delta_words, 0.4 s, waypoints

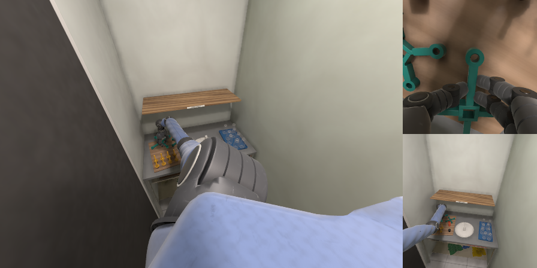R -375 916 1004, -7 99 12, -65 5 -75, 8, tips 0 -13 175, 15 18 177, -15 17 178. Base. Head -77 38. Camera 1760, 0 62 78, 100 0 0

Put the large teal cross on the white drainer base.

R right 53 up 20 away 21 tipaway 6 cw 29 tipright 2 close 8t500518491i500488496m500484494 B500500500 E500500
